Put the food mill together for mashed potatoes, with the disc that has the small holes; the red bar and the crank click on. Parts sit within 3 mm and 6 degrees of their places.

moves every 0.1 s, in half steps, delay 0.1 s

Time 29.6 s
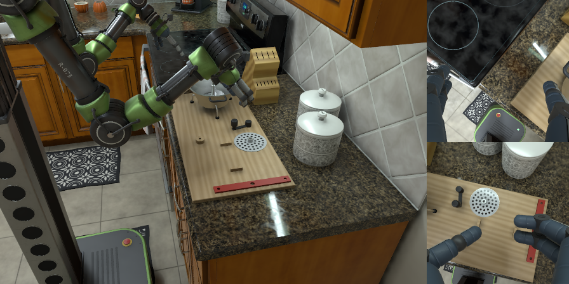C536 R524628478540589520548498412040t500471630i512528630m488527631e435621440 L455638616528591531574500432126t500575645i512426647m488426647e379626550

R526574393500518525500
R525582398500518530500
R524590405499518532500
R522600418499518537500
R518608431500516538500
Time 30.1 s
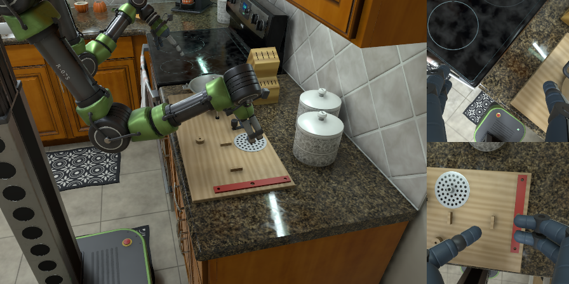C536 R529648455521597516534508406040t500471630i512528630m488527631e441619434 L455638616528591531574500432126t500575645i512426647m488426647e379626550

R514606449501514536500
R510598463500514534500
R505580479499510528500
R501560488500508521500
R498534496
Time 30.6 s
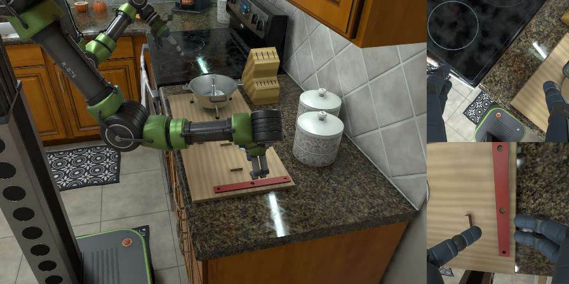C536 R531668448499599515523515404040t500471630i512528630m488527631e450614431 L455638616528591531574500432126t500575645i512426647m488426647e379626550

R497514499500502504500
hold
hold
hold
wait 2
R498500501
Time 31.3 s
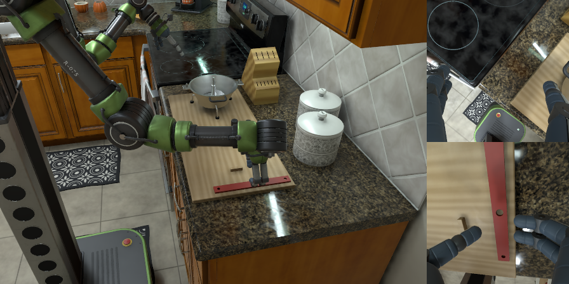C536 R531670448497599515522516404040t500471630i512528630m488527631e451614430 L455638616528591531574500432126t500575645i512426647m488426647e379626549

R499500503
hold
hold
R498498501
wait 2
R496522502t500502499i500499500m500498499
R495546503t500505498i500497499m500496499
